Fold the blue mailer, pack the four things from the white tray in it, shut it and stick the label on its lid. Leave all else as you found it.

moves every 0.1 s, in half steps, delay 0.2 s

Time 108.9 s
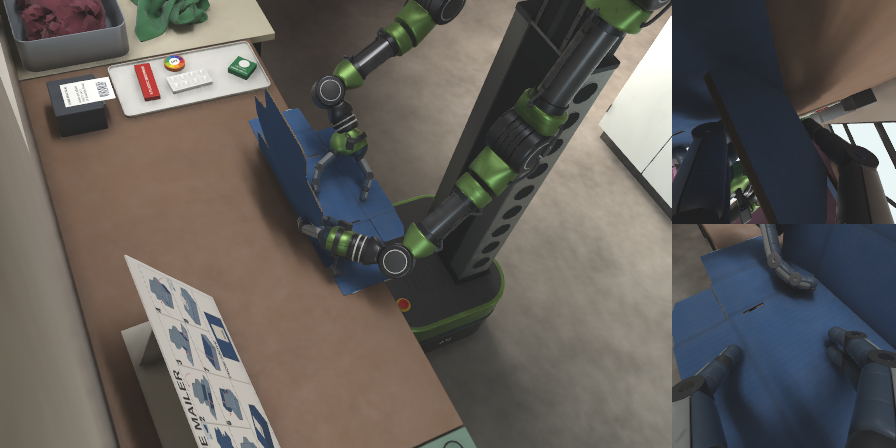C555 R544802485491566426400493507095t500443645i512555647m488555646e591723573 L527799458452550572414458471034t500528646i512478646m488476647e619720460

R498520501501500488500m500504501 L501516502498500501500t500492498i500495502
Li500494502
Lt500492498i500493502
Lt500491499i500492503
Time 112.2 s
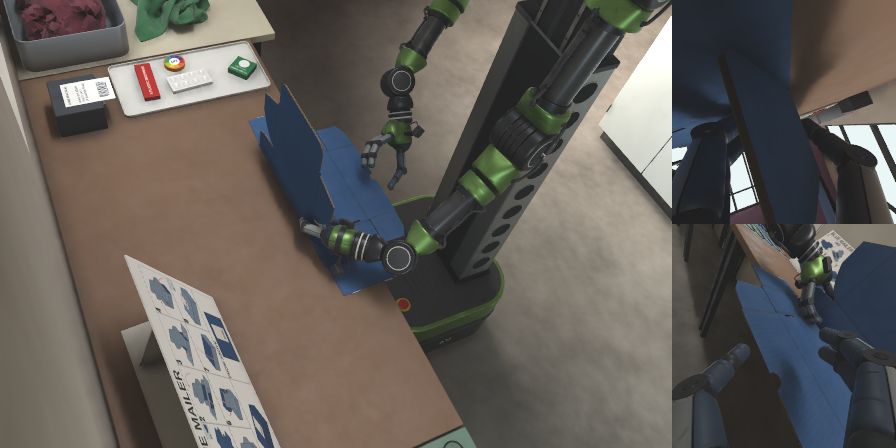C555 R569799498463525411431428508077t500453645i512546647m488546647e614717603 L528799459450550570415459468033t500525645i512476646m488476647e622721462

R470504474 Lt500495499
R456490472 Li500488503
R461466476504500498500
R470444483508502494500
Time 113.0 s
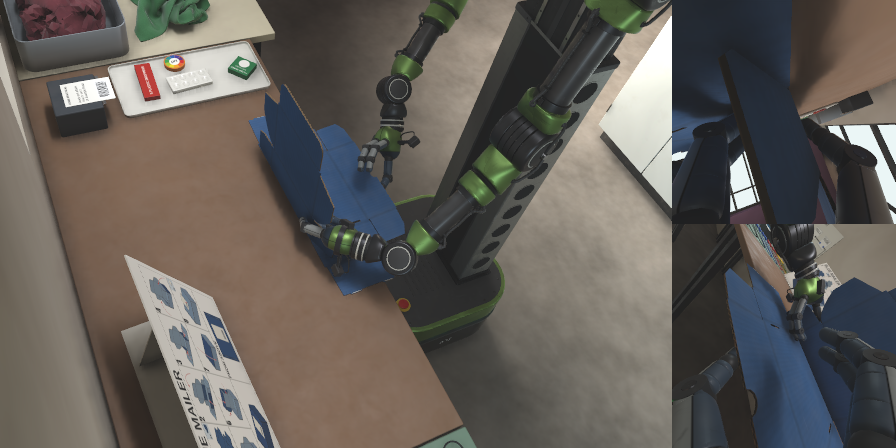C555 R563795492464517408449414504079t500450645i512546647m488546647e611718600 L528799459450550571414459468033t500526646i512477647m488476647e622721462

R444450469512504492500t500508501 Li500487502
R435466464512504492500t500509501 Li500486502
R432478461511504491500t500510501
R430488462511504491500t500510500
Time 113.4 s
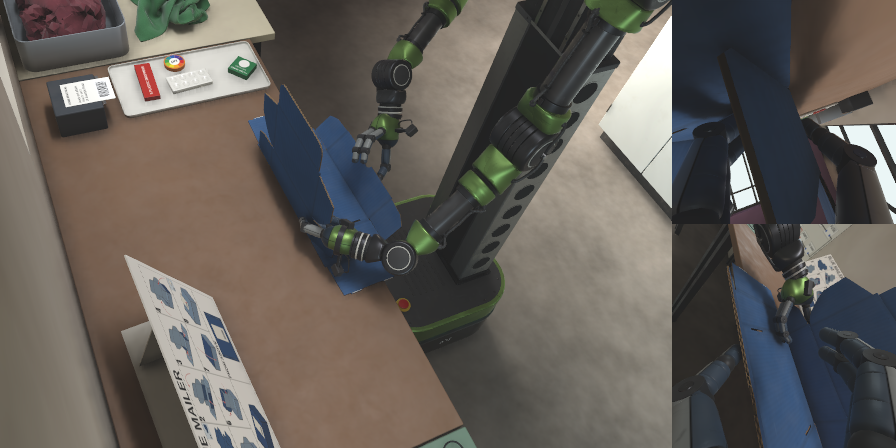C555 R557785489464526411446416498082t500447645i512546647m488546647e613718601 L528799459450550570414459468032t500526646i512477647m488476647e622721462

R431500464511504491500t500510500
R433510465512504492500t500510500
R445520470510504493500 Li500486503
R458526475508504494500t500507500
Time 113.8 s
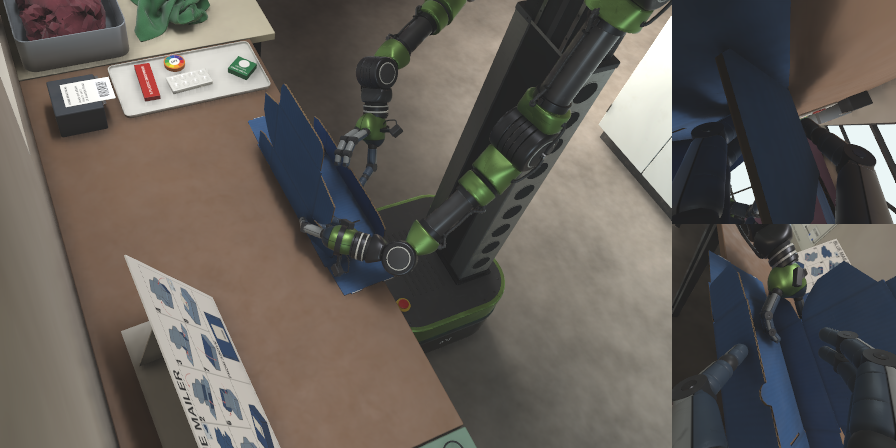C555 R547782484463534413441419494078t500451645i512546647m488546647e609721592 L528799459450550570415459468032t500525646i512476646m488476647e622721462

R472532482506502495500t500504500 Lt500495498
R481532487507502497500t500502500
R487528491t500500501 Lt500496498i500485502
Rt500497501 Li500485503
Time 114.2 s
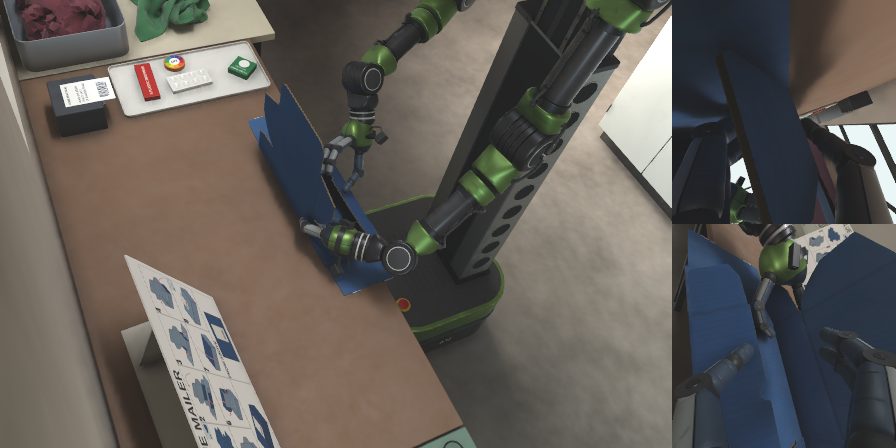C555 R539785480463539416438422491071t500458645i512546647m488546647e604722585 L528799459450550570415459468032t500525646i512476646m488476647e622721462

R490518493t500494501
Rt500492501 Lt500495499i500484503
Rt500490501
R491516495t500488501
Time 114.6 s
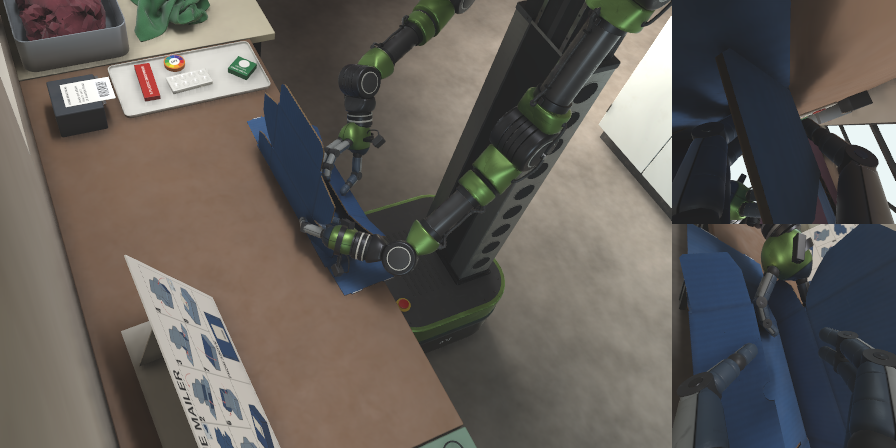C555 R539787479464542417436424489068t500462645i512546647m488546647e602723583 L528799459449550570415458469033t500526645i512477646m488476647e622721462

Rt500487501 Li500483503
Rt500485500
Rt500484500
Rt500483500 Li500482503
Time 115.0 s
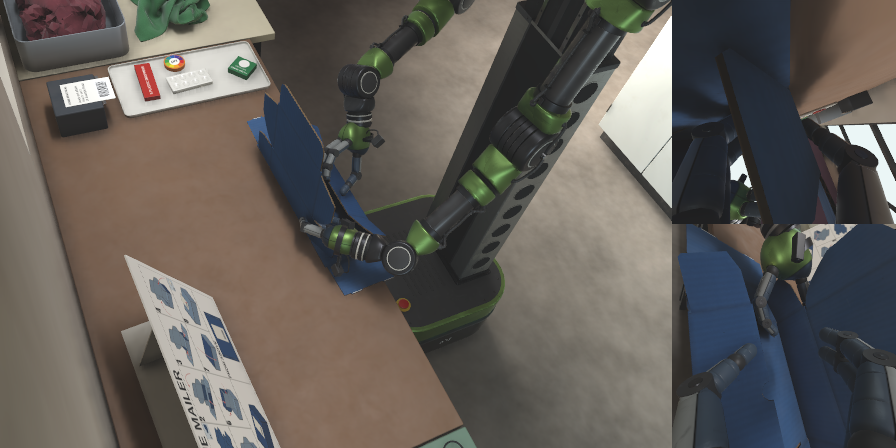C555 R539787479464542417436424489069t500461645i512546647m488546647e602723583 L528799459449550570415458469033t500526645i512477646m488476647e622721462

Rt500482500
Rt500481500 Lt500494500
Rt500480499
Rt500479499 Li500482503
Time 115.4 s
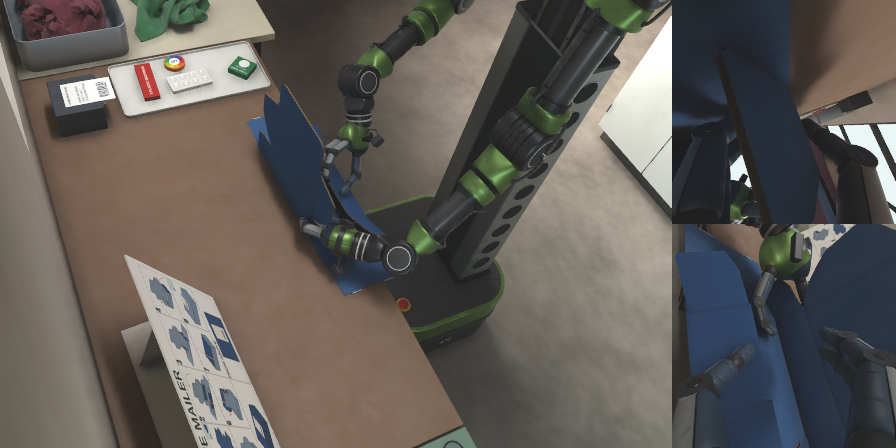C555 R538787479464542417436424489070t500459645i512546647m488546647e602723583 L528799459449550570415458469033t500526645i512477646m488476647e622721462

Rt500478499 Li500482503
R498520496501500502500t500478498 Li500482503
Rt500478498 Lt500495498
Rt500478498 Lt500496498
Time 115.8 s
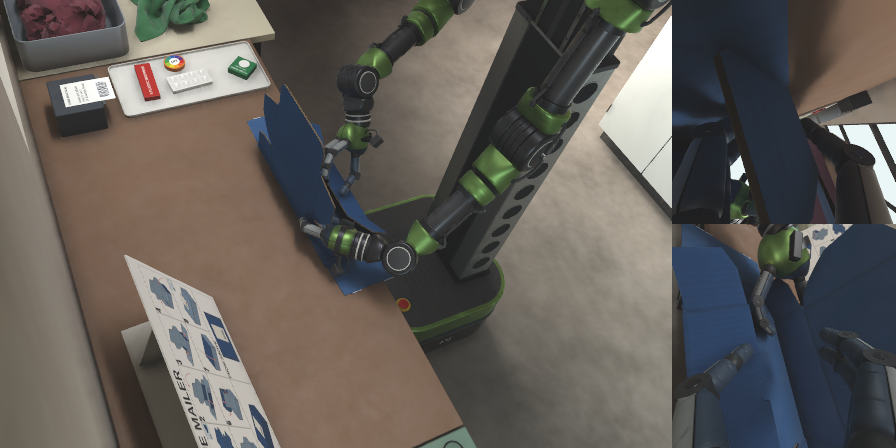C555 R538787479464542417437423489073t500456646i512546647m488546647e602723583 L527799459449550570415458468032t500525646i512476647m488476647e622721462

Rt500478498
hold
Rt500477497 Li500481502
hold
hold
Lt500496499
Rt500479497 Li500481503
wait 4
Lt500497499
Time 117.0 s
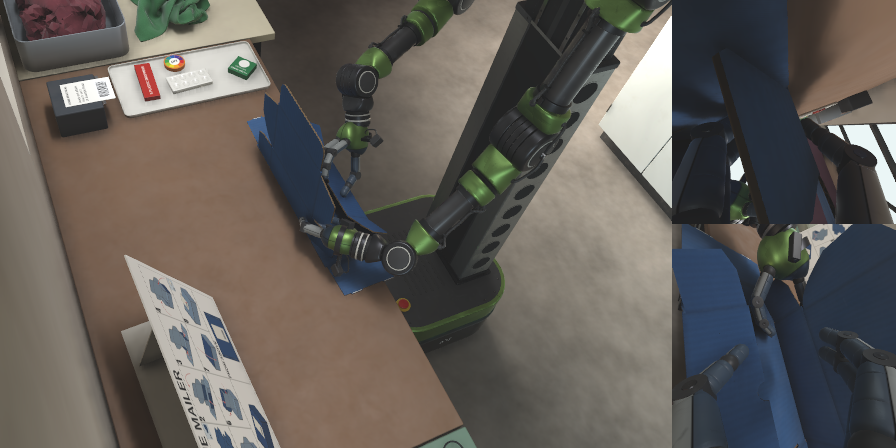C555 R538786479464542417436424489078t500452645i512546647m488546647e602723583 L527799459449550570415458468032t500525645i512476646m488476647e622721462

Rt500481498
Li500480503
hold
hold
Rt500482498 Lt500496500
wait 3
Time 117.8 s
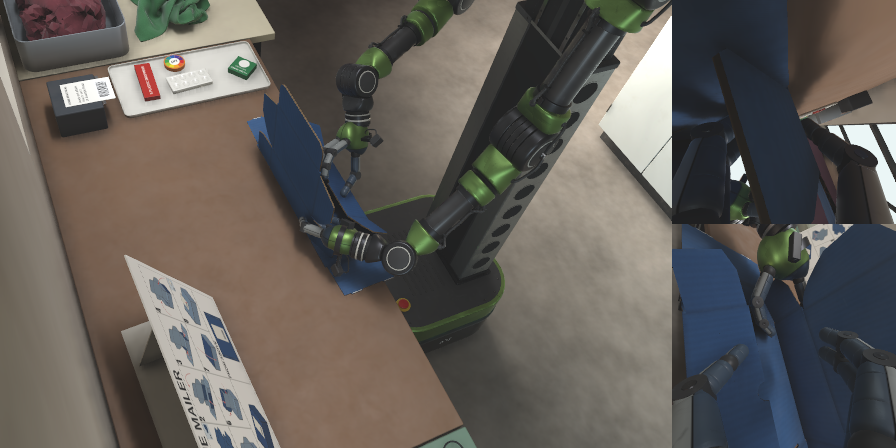C555 R538786479464542417436424489078t500451645i512546647m488546647e602723583 L527799459449550570415458468033t500526646i512476646m488476647e622721462

Rt500483498 Lt500497499
hold
Rt500483499
hold
hold
Rt500483498
hold
hold
hold
Rt500483498 Li500479504
hold
Rt500484498
hold
hold
Li500479502
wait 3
Lt500496498
hold
hold
Lt500496499
hold
hold
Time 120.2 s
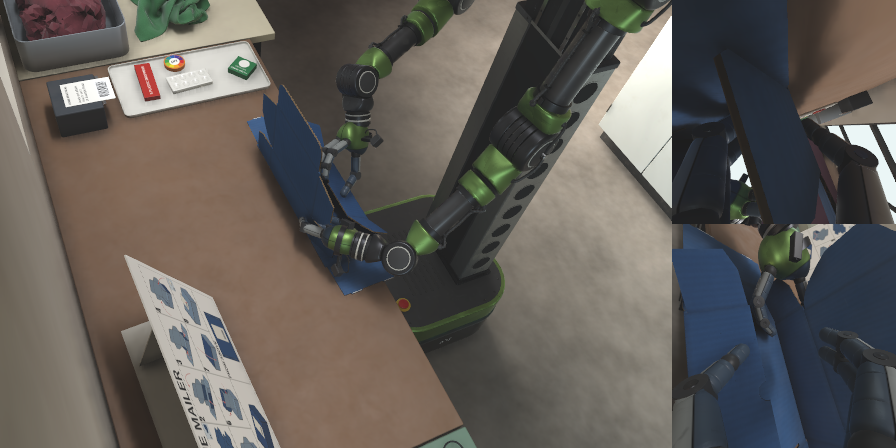C555 R538787479464542417436424489077t500452645i512546647m488546647e602723583 L527799459450550570415458468033t500526646i512476647m488476647e622721462

Rt500484498 Li500478502
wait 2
Rt500484498 Lt500496500
R499518498
R504512498500500504500
R508502503496500506500
R522490510493498510500
R537478518490498511500
R555478528488496512500t500495499
R568482539487492510500t500501500
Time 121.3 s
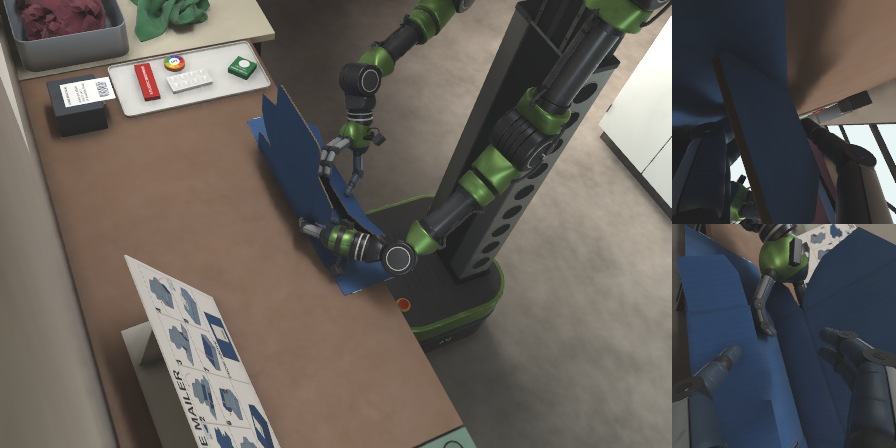C555 R539785480464540416438422491088t500441644i512546647m488546647e603722584 L527799458450550570415459468033t500525646i512475647m488476647e622721462

R569496550492486510500t500505501
R556508560497478512500t500510502
R508526580506470519500t500511501
R458540601518464525500t500509501
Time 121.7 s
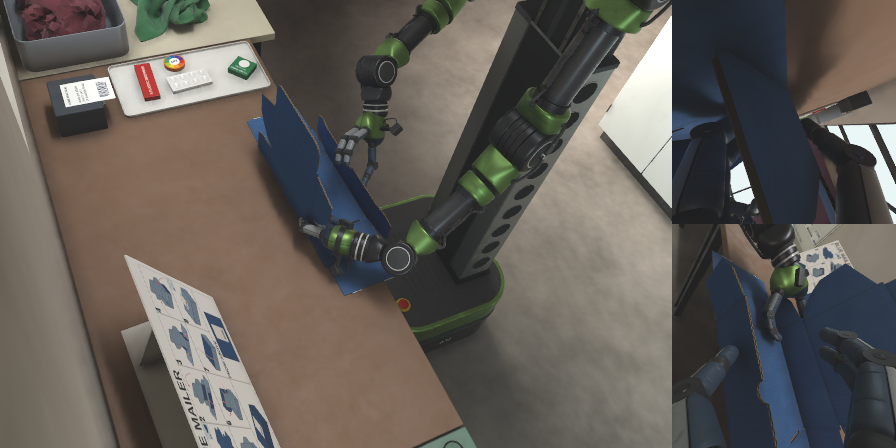C555 R550782486466533412443418492088t500441644i512546647m488546647e610720594 L527799458450550570415459468033t500525646i512475647m488476647e622721462

R429548625525460526500
R430548640527458521500t500503500
R449540642524462513500 Lt500497498i500480502
R466532632519468507500
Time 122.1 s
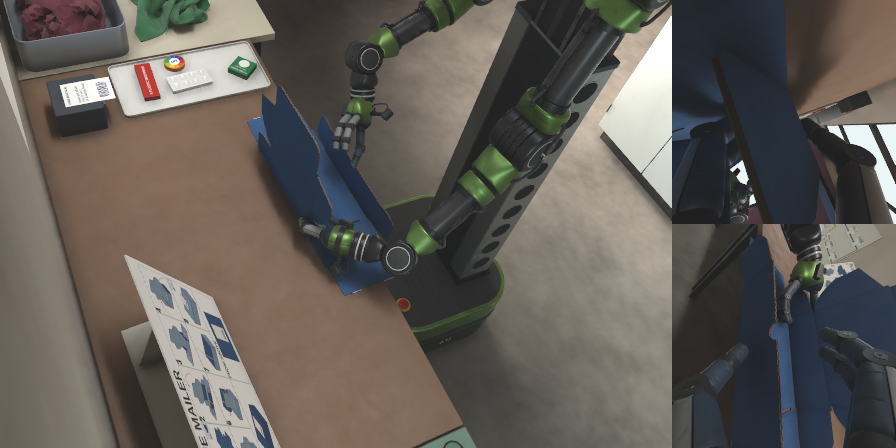C555 R545788503479537409457413475078t500451646i512546647m488546647e617719590 L527799458450550570415459468033t500525646i512475647m488476647e622721462

R484522613512474501500
R493516591508480498500
R499510560505486498500
Lt500496500
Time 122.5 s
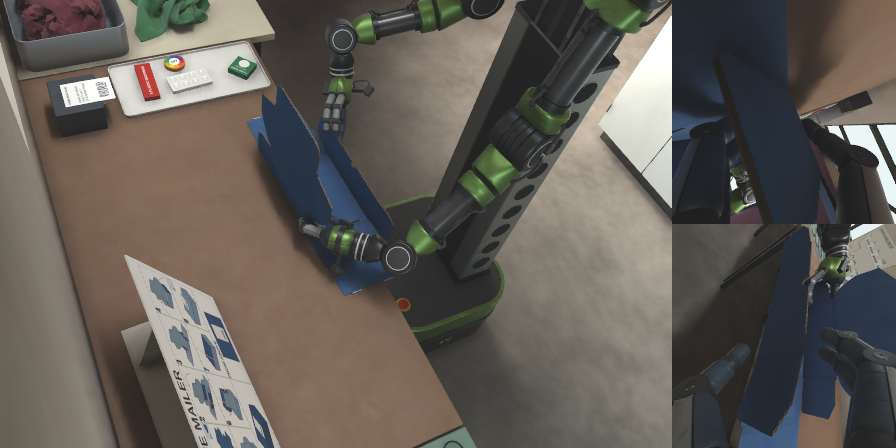C555 R540793524494544410467414460077t500453645i512546647m488546647e616721579 L527799459450550570415459468033t500526645i512475646m488476647e622721462

Li500480503
hold
hold
hold
